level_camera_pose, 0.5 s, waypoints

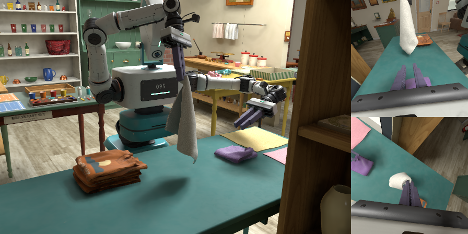R 24 196 1124, 14 90 -40, -57 -26 -78, 3. L 277 417 1280, -73 41 -55, -60 0 80, 24. Base. Camera 1350, 1 29 96, 100 -2 0
R506549531514590460443474422003 L569604570427541445440500580024 B500500500

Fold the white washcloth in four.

R506549532520591464420494441000 L567604568424537447443500582024
